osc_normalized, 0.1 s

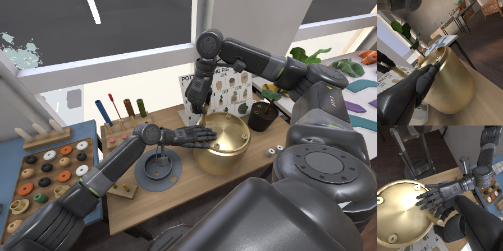R 373 -377 273, 9 -41 -91, -23 88 -42, 12, tips 15 35 124, 25 62 125, 6 61 125, -10 40 60, -21 40 54. L 324 -285 126, -7 -29 -95, 30 91 -30, 30, tips 55 -104 74, 27 -144 96, 4 -154 102, -18 -145 97, -40 -122 85. Base. Head -38 48. Camera 66 -50 678, 51 -41 -76, -62 -79 2

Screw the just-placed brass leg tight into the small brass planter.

[-0.004, 0.000, -0.004, 0.002, 0.000, -0.324, 1.00, 0.000, -0.006, 0.003, 0.000, 0.000, 0.000, 0.001, 0.006, 0.003, 0.000, 0.000, 0.000, -0.001, 0.003, -0.009, -0.003, 0.000, 0.001, 0.000, 0.000, 0.000, 0.69, 0.000, 0.000, 0.000, 0.000, 0.000, 0.000, 0.000, 0.000, 0.000, 0.000, 0.000, 0.000, 0.001, 0.007, 0.007, 0.000, 0.000, 0.000, 0.000, 0.000]
